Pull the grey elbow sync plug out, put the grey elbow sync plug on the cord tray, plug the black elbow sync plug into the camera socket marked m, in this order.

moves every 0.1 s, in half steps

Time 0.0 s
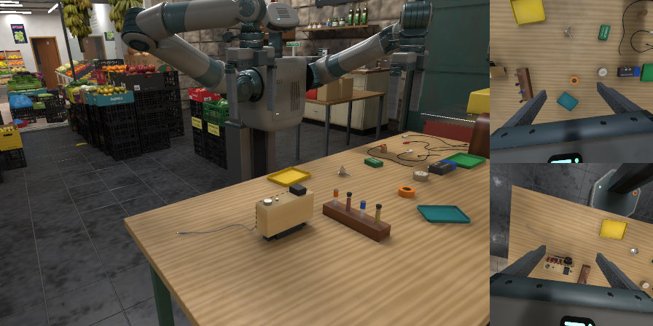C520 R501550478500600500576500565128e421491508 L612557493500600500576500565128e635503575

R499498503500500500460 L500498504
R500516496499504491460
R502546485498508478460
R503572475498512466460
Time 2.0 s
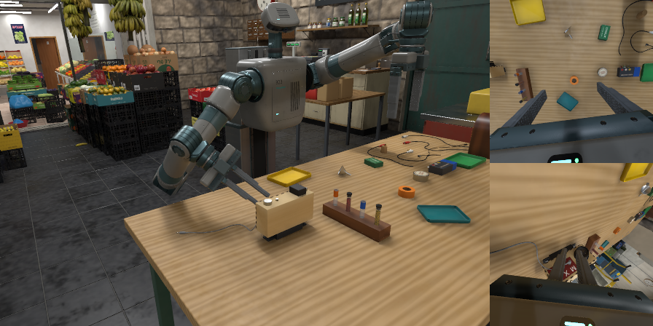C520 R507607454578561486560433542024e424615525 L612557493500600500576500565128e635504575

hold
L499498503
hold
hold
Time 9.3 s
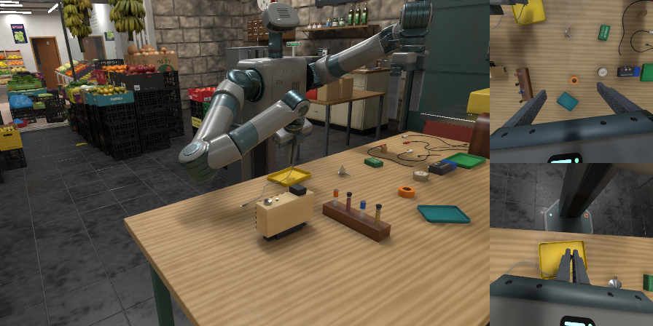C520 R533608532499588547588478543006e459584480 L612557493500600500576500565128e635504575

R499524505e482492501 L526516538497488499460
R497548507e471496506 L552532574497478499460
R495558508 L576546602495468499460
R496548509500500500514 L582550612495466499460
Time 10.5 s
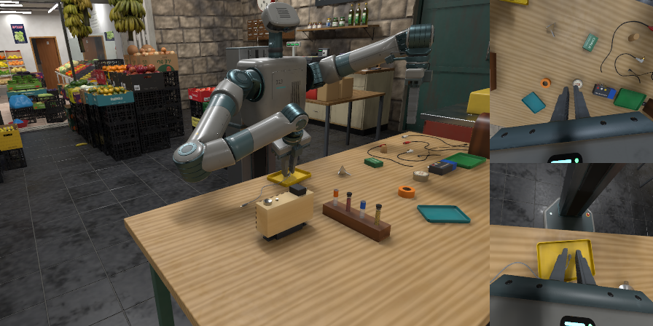C520 R532618533499588547588478543020e454585482 L632571520502600497552502585012e661507602

hold
hold
hold
hold
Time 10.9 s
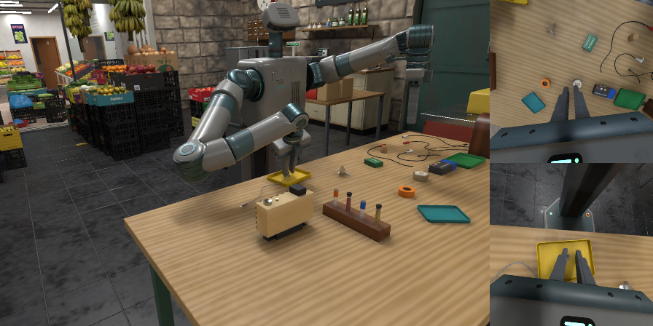C520 R532618533499588547588478543020e454585482 L633571520502600497552501585012e661507602

hold
L500496504
R498498501 L500496507
hold
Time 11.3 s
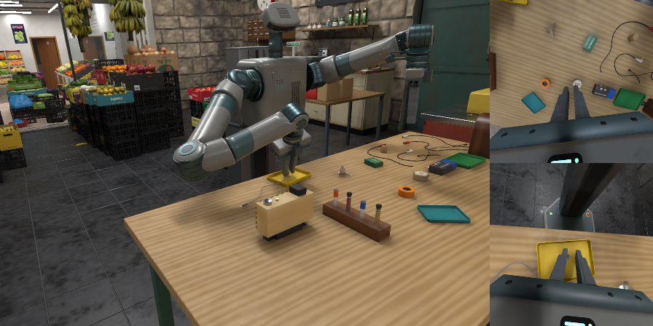C520 R532618533499588547588478543020e454585482 L633570520502600497552501585012e661507602

L500496504
hold
hold
hold
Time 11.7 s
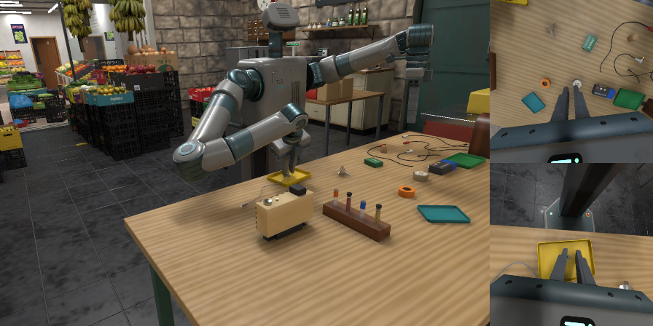C520 R532618533499588547588478543020e454585482 L633570520502600497552501585012e662507602

R497456499497500499500 L526516538497488499500
R492418491 L551534572497478499500
R479398466492498498500 L574548603496468498500
R465404442488496496500e459414483 L581552610495466499500e559528614
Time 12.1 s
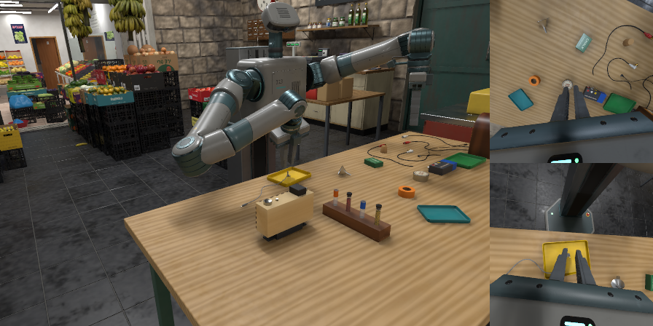C520 R530606530500589545587478544020e455579480 L641576531504600495542503591012e667509611

R449416419485496495500e430402493 L581554610495464499500e554532617
R440424408484496493500e419406505 L578556609495464499500e547532616
R438428402484494493500e424424513 L579560607497464499500e541538618
R438428402484494493500e430434516 L580564606496464500500e535542616
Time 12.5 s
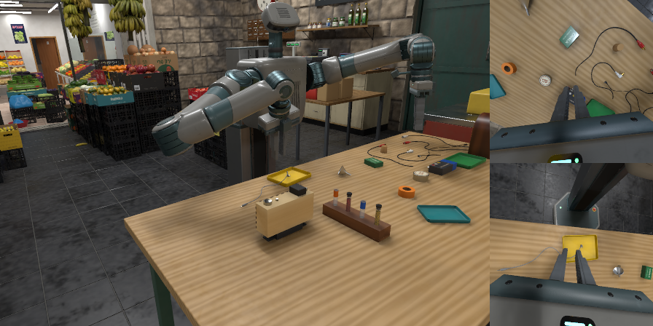C520 R520594515502593537585479548020e442564480 L654585548506600493522505597012e676514631

R440430401482494494500e431428521 L581568603496464500500
R440430401482494494500e439432523 L581568603496464500500
R438428402482494494500 L579568604495464499500
R438428402482494494500 L578570602495464499500
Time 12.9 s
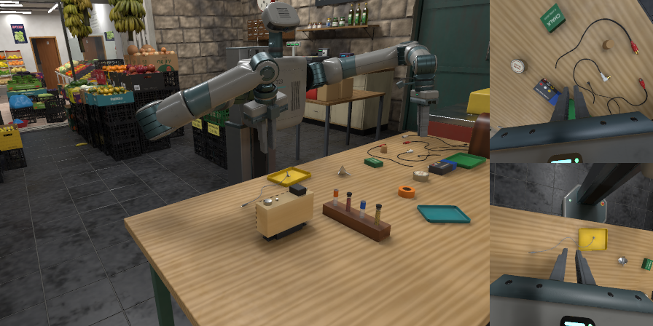C520 R510582498505596528583480553020e431553484 L668597565507599491502509600012e681521651

R438430402481494495500 L571578595495464499500
R441434407484494496500e468462517 L563588581496464500500
R458452434486496497500e479470512 L542588554496470500500
R476474463e488482507 L522580529496478500500
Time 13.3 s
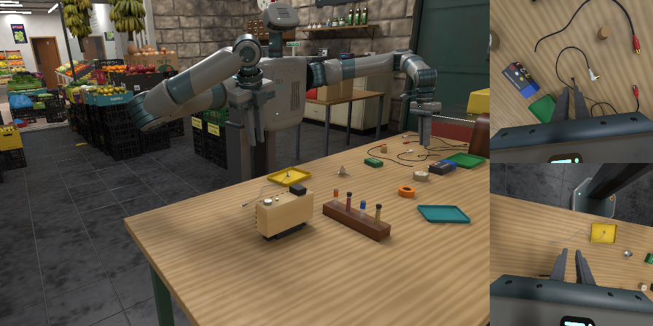C520 R502573485507598521580482557020e424547488 L677611576509599490483511598012e681530666

R490490487e498494501 L507554512497486499500
R498498497498500501500
hold
hold
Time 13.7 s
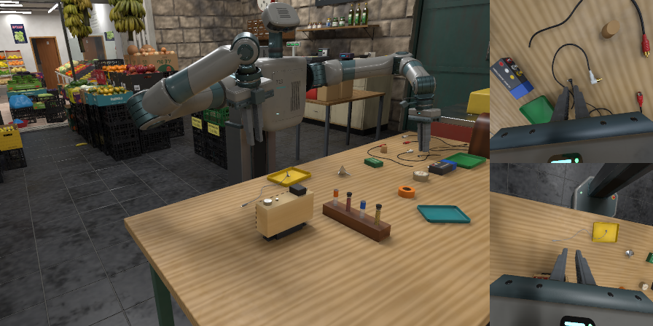C520 R501572483507598520581483557020e424546488 L678616577509599490479512597012e682533667

R499498503
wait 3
L498500501
hold
hold
L498506501500496500500
L501512502498492501500
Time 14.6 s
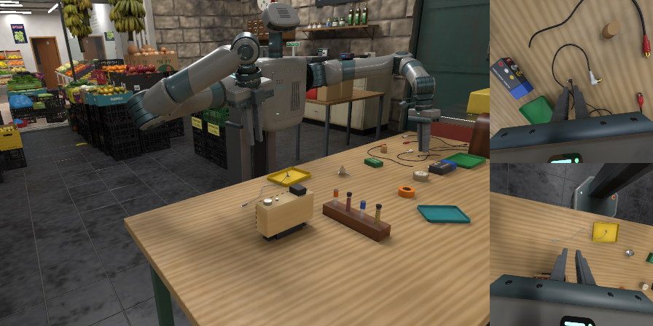C520 R501572483507598519581483557020e424546488 L678617577509599490478512597012e682534667

L501518502498490501500
L501520502
hold
hold
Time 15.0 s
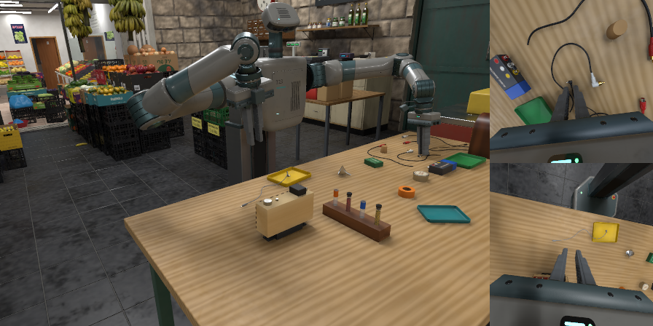C520 R501572483507598519581483557020e424546488 L678620577509599489474513596012e682535667

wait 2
L499500503
hold
L499502503
L498502501
L498502501
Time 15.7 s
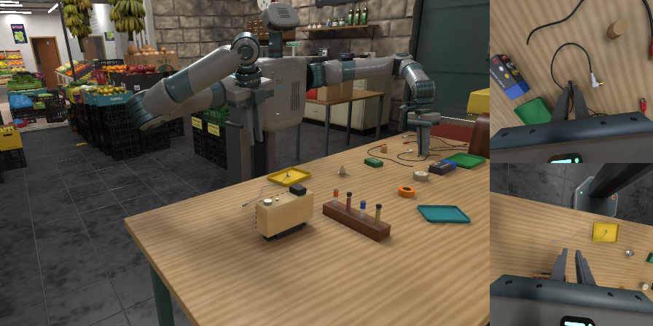C520 R501572483507598519581483557020e424546488 L678620577509599489474513596012e682535667

L498502501
L499502503500500500488
hold
hold
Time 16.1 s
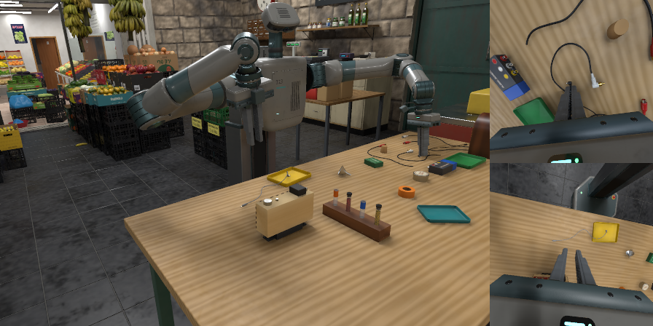C520 R501572483507598519581483557020e424546488 L678621577509599489474513596003e682536667

hold
L498500501
hold
L498502501
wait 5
L484458493500498500500
L466416483501494497500
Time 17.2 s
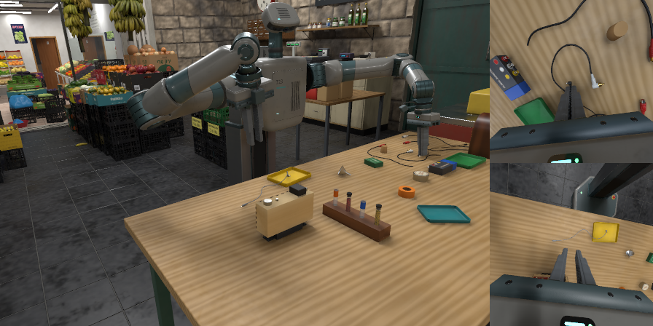C520 R502572483507598519581483557020e424546488 L677618576509599489473513595003e682535667

L442386474500488493500
L423382474500484488500e496436447
L416384476498480485500e493428441
L419382481498478485500e489422439
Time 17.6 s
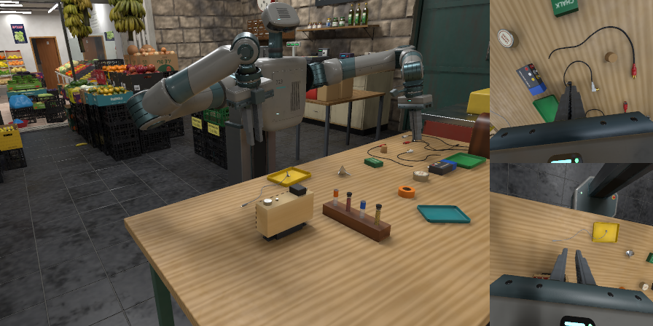C520 R501572483507598519581483557020e424546488 L665599572517598490466516593003e681526660

L431374490498478485500e485420448
L443366499496478486500e479418457
L457360507496478486500e476414475
L468356512496480486500e472412484
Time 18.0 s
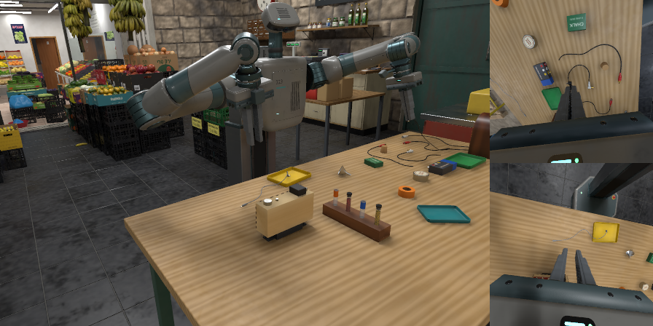C520 R501572483507598519581483557020e424546488 L656577571527596490456521587003e678512654

L474354518496480486500e469412491
L476354519496480486500e465414493
L476354519496480486500e461414493
L476352519496482486500e455410495
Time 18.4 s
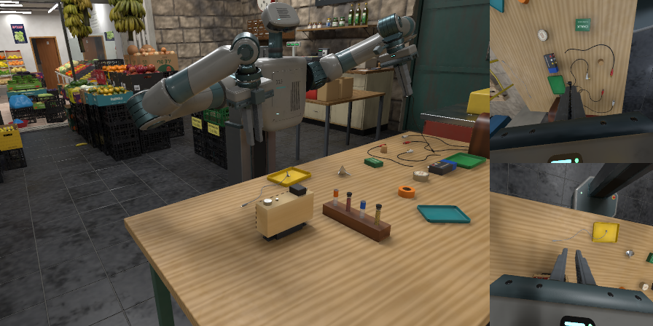C520 R501572483507598519581483557020e424546488 L652553574535593491448527581003e673498653

L476352519496482486500e441394503
L476360519496482486500e433390510
L483400515497486490500e445416510
L490444511
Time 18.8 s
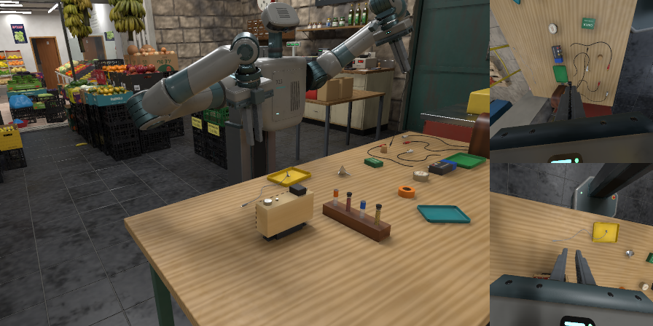C520 R501572483507598519581483557020e424546488 L648533576542590493443533576003e663481654

L499480505
hold
hold
hold
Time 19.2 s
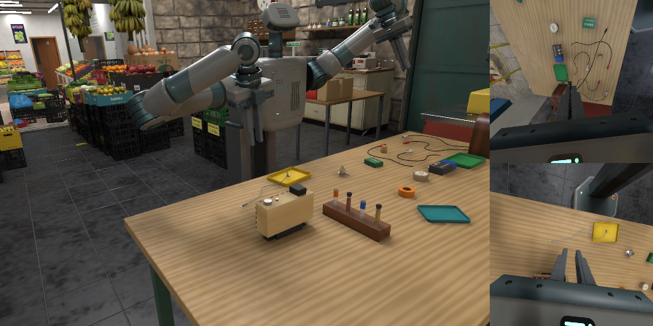C520 R502572483507598520581483557020e424546488 L649532576542590493443533575003e662479655

hold
hold
L500500504
L500500504
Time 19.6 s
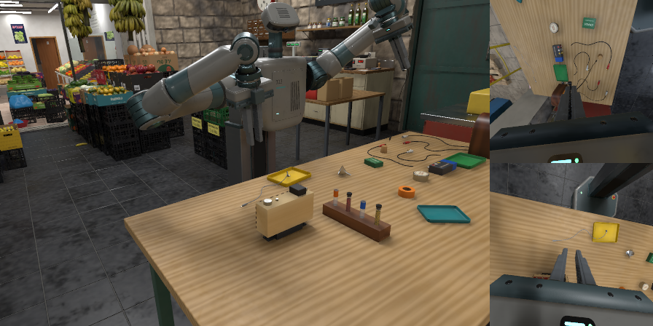C520 R501572483507598519581483557020e424546488 L648532576542590493443533575003e662479655

hold
hold
hold
hold
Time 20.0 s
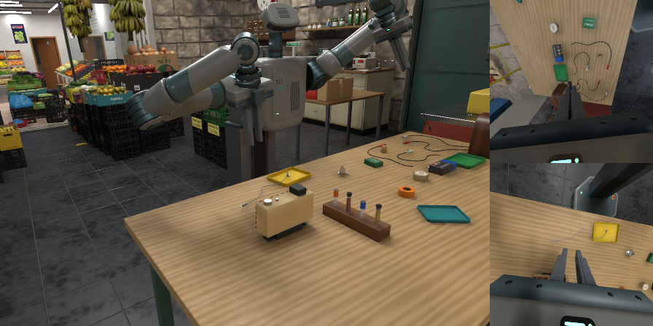C520 R501572483507598519581483557020e424546488 L648532576542590493443533575003e662479655

hold
hold
hold
hold
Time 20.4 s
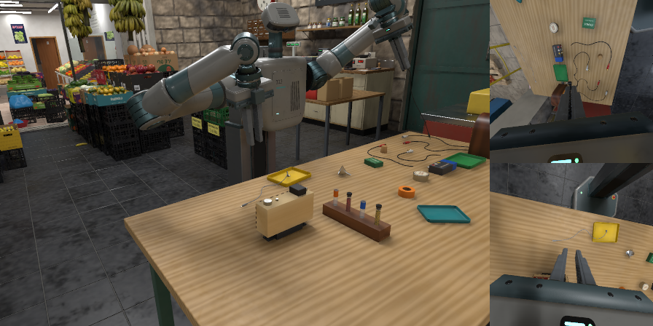C520 R501572483507598519581483557020e424546488 L648532576542590493443533575003e662479655

hold
hold
hold
B500494497
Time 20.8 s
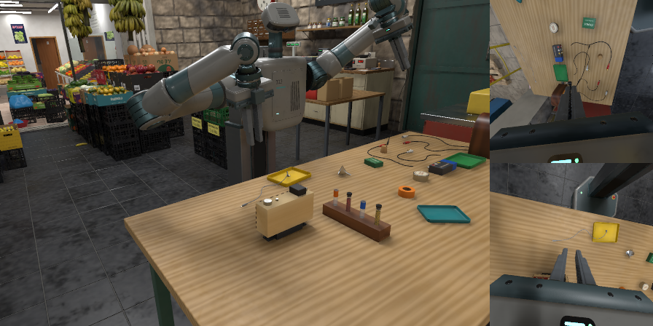C520 R501572483507598519581483557020e424546488 L648532576542590493443533575003e662479655

B500485492
B500474487
L491496496501500497500 B500463482
L491496496 B500454478
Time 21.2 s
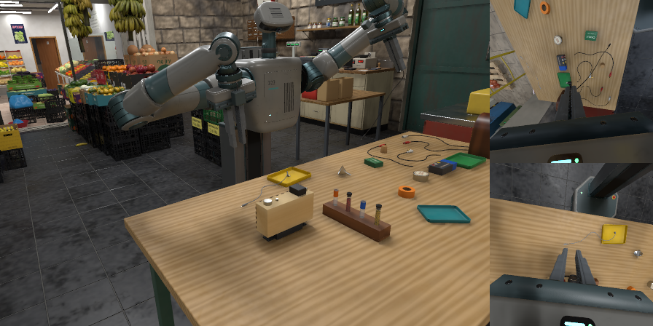C520 R486572476507598519583484553020e411546485 L637532563542590490446533578003e655479643

B500446474
B500440471
B499436468
B499434467
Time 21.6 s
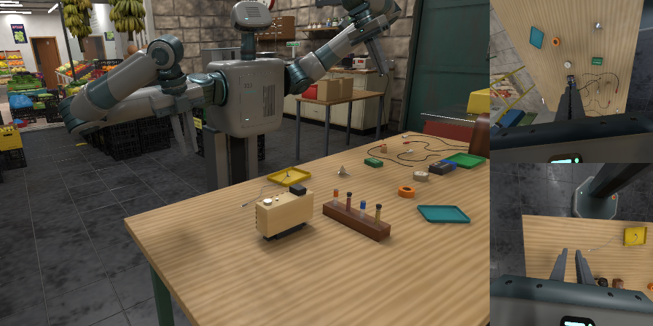C520 R451572463509598518588483545020e379546479 L610532535541590487454533582003e636479615

B499433467
B499434467
B499437468
B500441471
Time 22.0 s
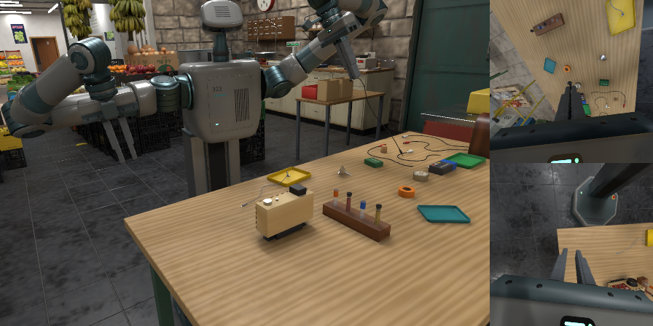C520 R413572452511598517591483537020e343546475 L578532509540590483462533586003e612479586

B500448475
B500456478
B500465482
B500475488
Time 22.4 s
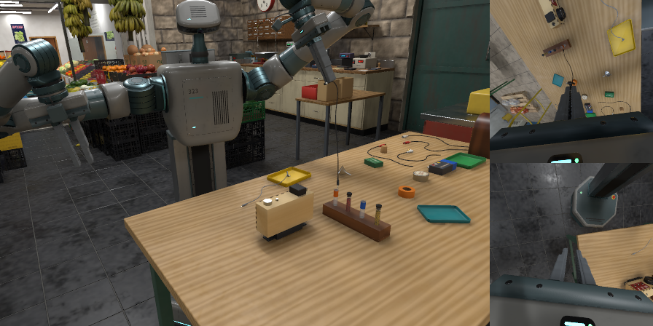C520 R389572448512598517593483531020e318546475 L556532494539590481467533588003e594479567

B500487493
hold
hold
hold
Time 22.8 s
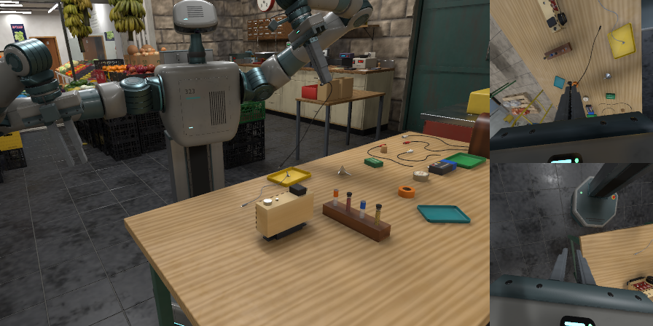C520 R387572448512598516594483530020e314546475 L555532493538590480468533589003e591479564

hold
hold
hold
hold
